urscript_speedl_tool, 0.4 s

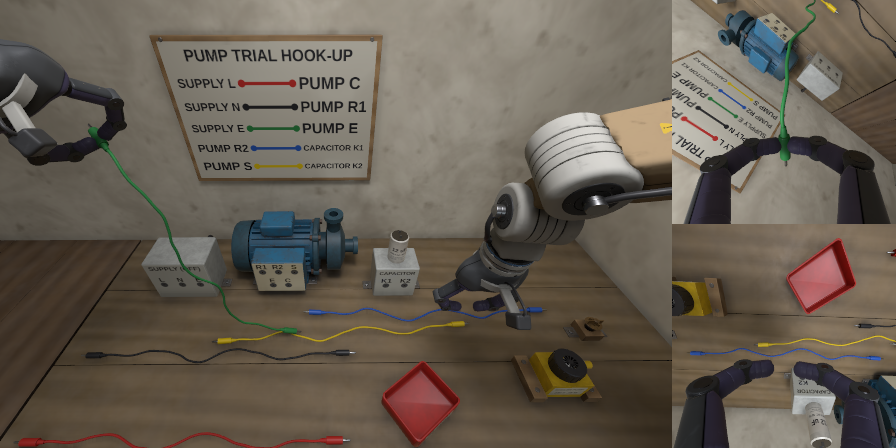R 219 438 296, 0 99 15, -100 0 0, 19, tips 0 -18 130, 0 18 130. L -298 169 364, 3 77 64, -76 43 -48, 5, tips 0 11 129, 0 -10 130. Base. Head 0 40. Camera 1393, 0 64 76, 100 0 0

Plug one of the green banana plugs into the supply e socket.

speedl(in_tool([0.000, 0.001, 0.000, 0.00, 0.00, 0.00]), a=5) # right
rq_move(215) # right
set_thumb([0.000, 0.000, 0.000]) # right
set_index([0.000, 0.000, 0.000]) # right
speedl(in_tool([-0.091, -0.093, -0.143, 0.50, 0.09, 0.32]), a=5) # left
rq_move(255) # left
set_thumb([0.000, -0.004, -0.004]) # left
set_index([0.000, 0.010, -0.007]) # left
set_base([0.000, 0.000, 0.000])
set_head([0.00, 0.00])
